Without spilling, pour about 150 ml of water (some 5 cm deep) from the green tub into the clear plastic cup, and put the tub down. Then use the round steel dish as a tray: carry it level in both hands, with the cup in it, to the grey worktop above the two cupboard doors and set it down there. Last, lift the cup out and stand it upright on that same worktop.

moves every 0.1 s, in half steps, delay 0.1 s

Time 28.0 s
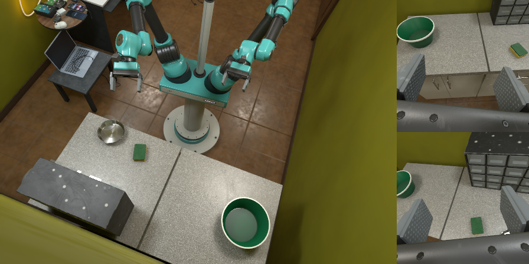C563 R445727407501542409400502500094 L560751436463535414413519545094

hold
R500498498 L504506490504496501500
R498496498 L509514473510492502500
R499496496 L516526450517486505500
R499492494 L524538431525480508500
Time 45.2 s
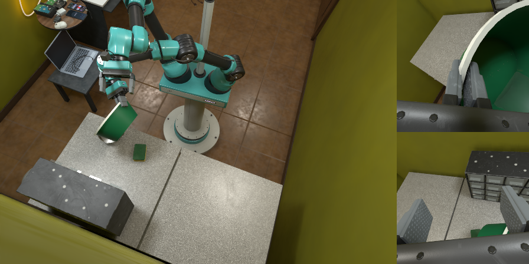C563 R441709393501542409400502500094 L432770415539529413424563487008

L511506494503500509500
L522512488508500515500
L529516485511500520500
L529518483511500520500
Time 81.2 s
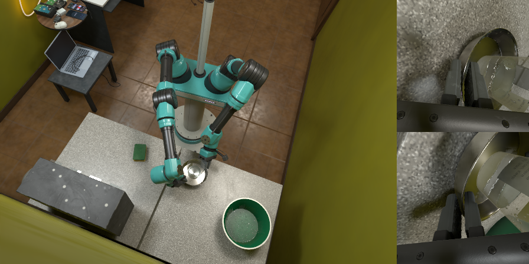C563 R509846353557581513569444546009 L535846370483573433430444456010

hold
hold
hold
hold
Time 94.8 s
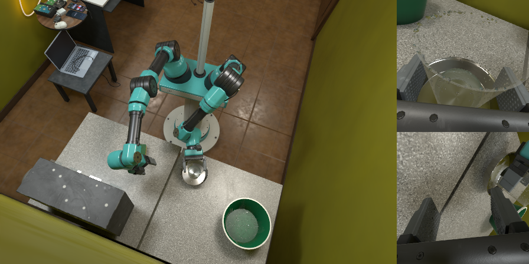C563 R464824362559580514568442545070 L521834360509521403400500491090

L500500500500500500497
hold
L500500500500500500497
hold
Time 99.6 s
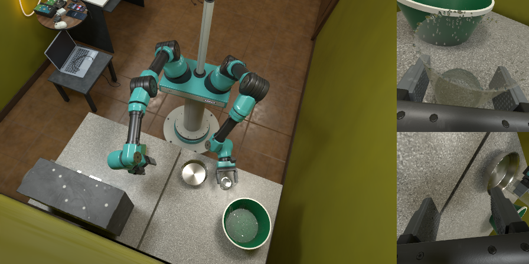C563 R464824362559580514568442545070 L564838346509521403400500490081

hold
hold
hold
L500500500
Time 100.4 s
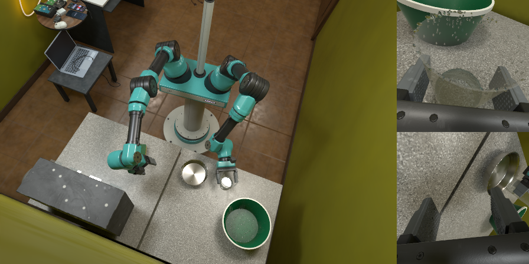C563 R464824362559580514568442545070 L564838346509521403400500490081

hold
hold
hold
L500500502
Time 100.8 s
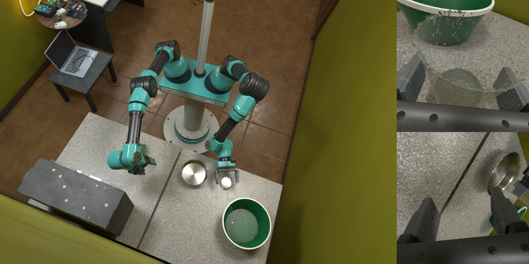C563 R464824362559580514568442545070 L564838346509521403400500490094

L498498514
L497494532
L496486550
L493480564
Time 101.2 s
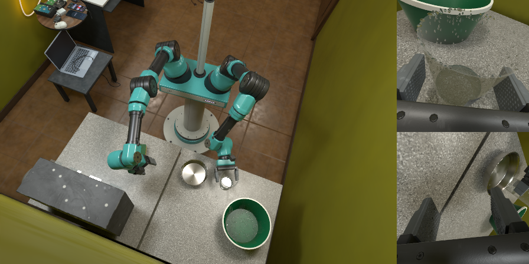C563 R464824362559580514568442545070 L564837351509521403400500491094

L492468570
L495458568
L496446560
L496436550
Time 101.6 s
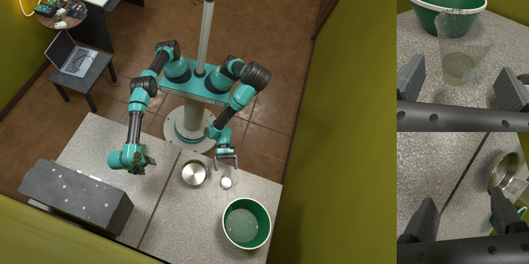C563 R464824362559580514568442545070 L562827367509521403400500491094

L496430534
L499432520
L500444510
L499460504
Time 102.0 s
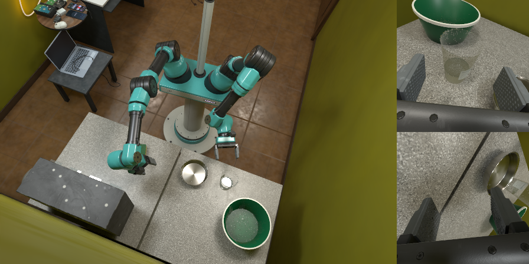C563 R464824362559580514568442545070 L562813373509521403400500490094

L498476500
hold
hold
hold
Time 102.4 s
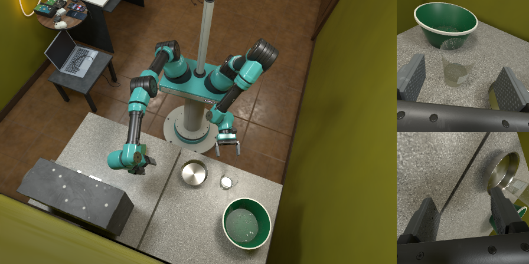C563 R464824362559580514568442545070 L561810373509521403400500491094

hold
hold
hold
hold
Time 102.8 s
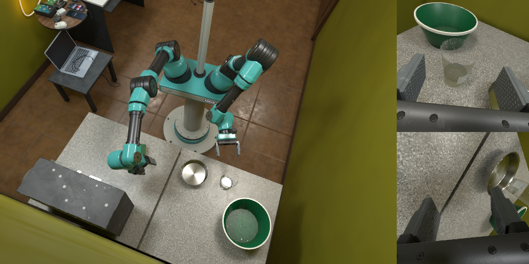C563 R464824362559580514568442545070 L561810373509521403400500491094

hold
hold
hold
hold
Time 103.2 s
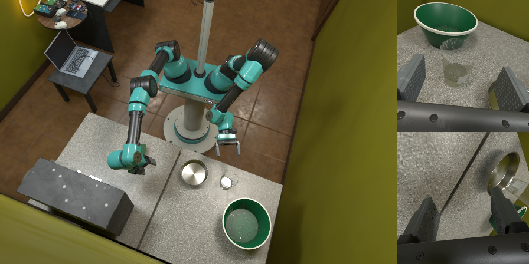C563 R464824362559580514568442545070 L561810373509521403400500491094

hold
hold
hold
hold
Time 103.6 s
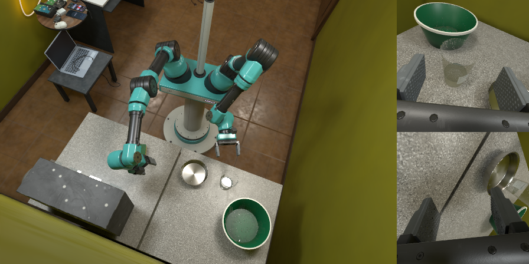C563 R464824362559580514568442545070 L561810373509521403400500491094

hold
hold
hold
hold
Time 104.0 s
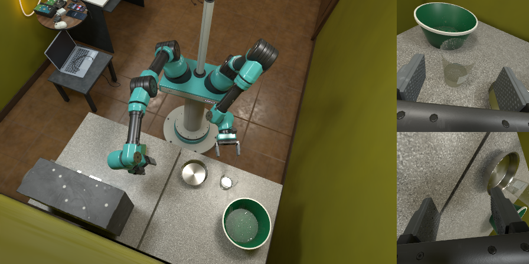C563 R464824362559580514568442545070 L561810373509521403400500491094

hold
hold
hold
hold
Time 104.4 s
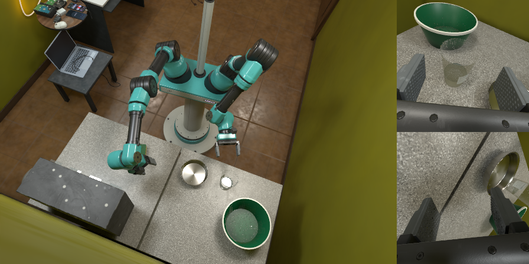C563 R464824362559580514568442545070 L561810373509521403400500491094

hold
hold
hold
hold
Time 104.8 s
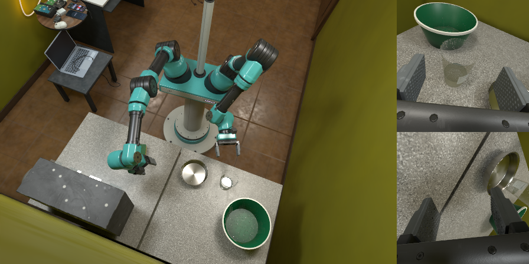C563 R464824362559580514568442545070 L561810373509521403400500491094

done
